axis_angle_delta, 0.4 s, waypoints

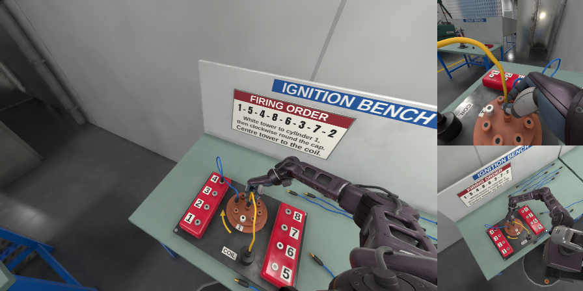R 394 -202 962, -49 43 -76, 64 76 2, 0, tips 14 31 104, 13 49 105, 6 37 59, -8 34 52, -17 33 47. Base. Camera 129 -20 1568, 68 -15 -71, -22 -98 0

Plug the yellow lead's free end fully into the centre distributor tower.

position: 0.0 0.0 -1.0; rotation: -0.98 0.18 -0.09 0.9; gripper: 0.0; thumb: 0.3 3.0 -1.6; index: 0.6 -3.0 -1.8; middle: 0.0 0.0 -0.4; ring: 0.0 0.0 -0.4; little: 0.0 0.0 -0.3
base: 0.0 0.1 0.0
